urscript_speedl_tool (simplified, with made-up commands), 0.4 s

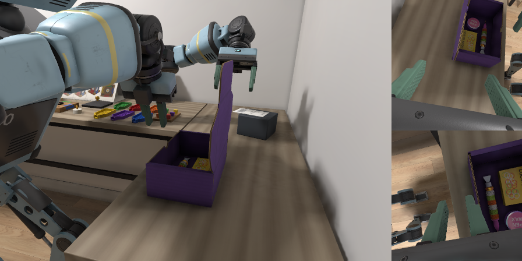R -91 173 572, 9 92 38, 97 1 -23, 27. L 113 101 711, -16 74 -66, -97 0 24, 88. Base. Camera 1096, 1 32 95, 100 -4 0

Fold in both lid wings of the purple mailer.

right: speedl(in_tool([-0.115, 0.111, -0.141, 0.01, 0.11, 0.00]), a=5)
right: rq_move(186)
left: speedl(in_tool([0.014, -0.011, 0.062, 0.00, 0.02, 0.00]), a=5)
left: rq_move(174)
set_base([0.000, 0.000, 0.000])
